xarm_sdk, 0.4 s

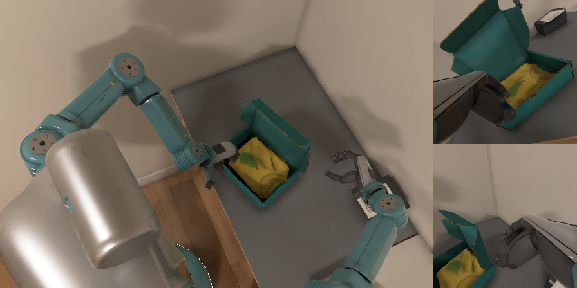R 624 -191 220, -22 70 -68, 94 35 5, 33, tips 15 23 124, 21 71 125, 4 71 125. L 446 59 99, 9 -7 -99, -99 5 -9, 29, tips 15 -25 124, 21 -69 125, 4 -68 126. Base. Camera 89 -273 1254, 30 32 -90, 73 -68 0
right.set_servo_cartesian([624.1, -191.3, 219.9, 175.7, -46.8, 113.5])
right.set_gripper_position(295)
right.move_thumb(15.3, 22.7, 124.2)
right.move_index(21.1, 70.8, 125.1)
right.move_middle(4.1, 71.3, 125.3)
left.set_servo_cartesian([446.4, 59.1, 99.5, -174.9, -3.6, -93.1])
left.set_gripper_position(253)
left.move_thumb(14.9, -25.0, 124.3)
left.move_index(21.3, -68.8, 125.3)
left.move_middle(3.9, -68.5, 125.5)
base.move(0.0, 0.0, 0.0)

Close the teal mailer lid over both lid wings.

right.set_servo_cartesian([624.1, -190.8, 220.1, 175.7, -46.8, 113.5])
right.set_gripper_position(294)
right.move_thumb(15.5, 23.7, 124.2)
right.move_index(21.1, 70.3, 125.0)
left.set_servo_cartesian([463.3, 94.9, 129.8, -176.4, -12.6, -97.4])
left.set_gripper_position(255)
left.move_thumb(15.0, -25.1, 124.5)
left.move_index(21.3, -68.9, 125.3)
left.move_middle(4.0, -69.2, 124.7)
